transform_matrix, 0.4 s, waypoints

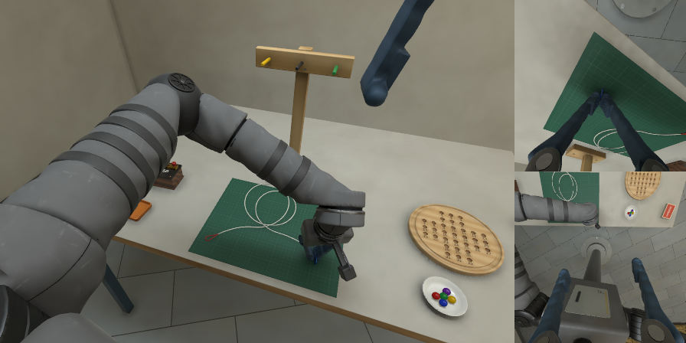R 340 0 543, 0 0 -100, 36 -93 0, 124. L 516 116 15, 21 15 -97, -57 82 0, 1. Camera 94 42 633, 66 37 -65, 49 -87 0
right matrix: 0.934 0.358 0.000 0.340 0.358 -0.934 0.002 0.000 0.001 -0.002 -1.000 0.543; gripper: 0.124
left matrix: -0.791 -0.574 0.211 0.516 -0.555 0.819 0.146 0.116 -0.257 -0.002 -0.966 0.015; gripper: 0.001

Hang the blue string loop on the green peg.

left matrix: -0.642 -0.723 0.255 0.522 -0.715 0.685 0.140 0.123 -0.275 -0.092 -0.957 0.099; gripper: 0.000
